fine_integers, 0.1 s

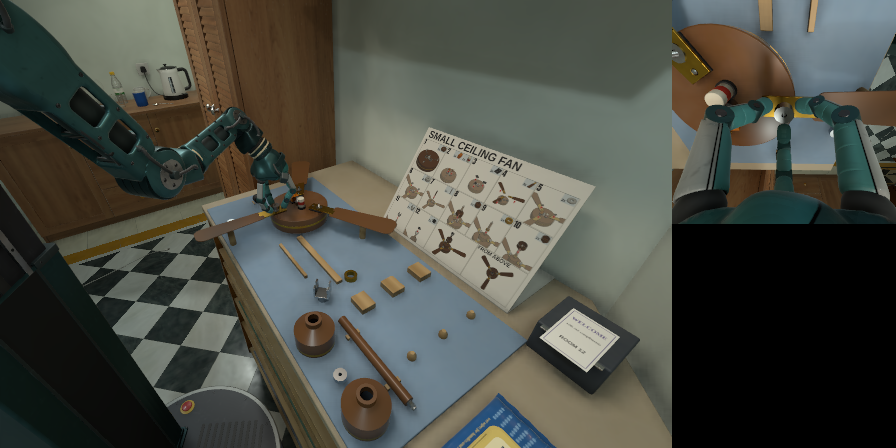R 299 403 90, 0 0 -100, -100 -2 0, 32, tips 0 -24 153, 21 12 152, -22 12 153. Base. Camera 441 -378 566, 3 81 -58, 100 -6 -2
29938,40313,8962,22417,-21989,8,3234,0,-2443,15254,2091,1207,15221,-2151,1242,15276,0,0,0

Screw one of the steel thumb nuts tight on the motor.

29918,40227,8952,22320,-22086,9,2567,0,-1943,15254,1691,1007,15221,-1651,942,15276,-1,-2,2
